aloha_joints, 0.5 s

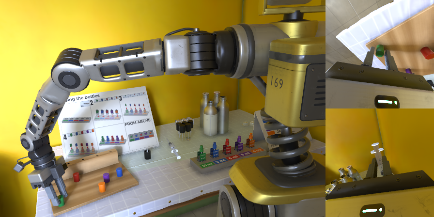R joints 10 55 -30 117 -35 -40 86, 539 -291 1045, 100 0 -2, 0 -100 0, 15. L joints 77 85 -145 56 -34 51 -169, 167 644 787, -7 -20 -98, 93 -36 0, 30. Torso joints 473. Base. Camera -532 367 1293, 94 -9 -31, -11 -99 -4
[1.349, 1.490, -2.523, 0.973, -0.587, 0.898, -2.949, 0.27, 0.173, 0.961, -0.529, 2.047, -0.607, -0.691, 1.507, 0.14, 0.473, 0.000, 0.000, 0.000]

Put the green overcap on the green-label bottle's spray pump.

[1.309, 1.462, -2.529, 0.955, -0.536, 0.878, -2.970, 0.12, 0.173, 0.961, -0.529, 2.046, -0.608, -0.690, 1.508, 0.00, 0.473, 0.000, 0.000, 0.000]
